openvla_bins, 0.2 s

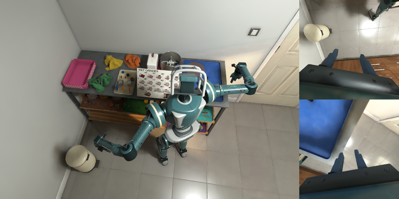R 799 -179 1751, 4 52 85, 84 -47 25, 33. L -350 400 1471, 4 53 85, 89 36 -27, 67. Base. Camera 1578, -4 -52 -85

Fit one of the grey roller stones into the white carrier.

128 128 128 128 128 128 77 128 128 128 128 128 128 155 129 132 113
